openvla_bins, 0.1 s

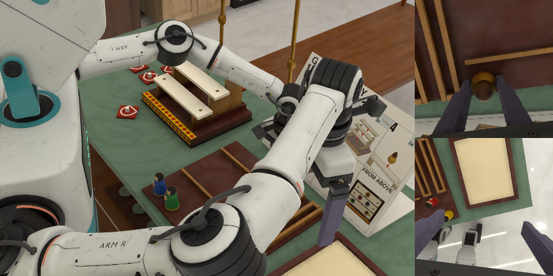R 175 119 856, 0 76 65, 23 64 -74, 128. L 193 106 1323, 0 76 65, -60 -52 60, 41. Base. Camera 981, 0 -76 -65

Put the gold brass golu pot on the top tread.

128 128 128 128 128 128 255 128 122 123 128 128 128 62 128 128 128
